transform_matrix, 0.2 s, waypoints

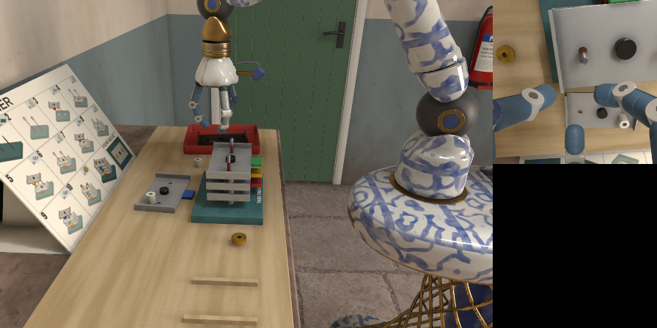R 531 -57 178, 0 0 -100, 57 82 0, 37, tips 0 -26 146, 23 13 146, -23 13 147. Base. Camera 440 758 487, 3 -89 -45, -100 -4 2
matrix: -0.821 0.571 0.001 0.531 0.571 0.821 0.001 -0.057 0.000 0.002 -1.000 0.178; gripper: 0.037; thumb: 0.000 -0.026 0.146; index: 0.023 0.013 0.146; middle: -0.023 0.013 0.147
base: 0.000 0.000 0.000

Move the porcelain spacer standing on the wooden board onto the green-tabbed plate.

matrix: -0.790 0.613 0.001 0.558 0.613 0.790 0.001 -0.099 0.000 0.002 -1.000 0.158; gripper: 0.038; thumb: 0.000 -0.027 0.146; middle: -0.024 0.014 0.146
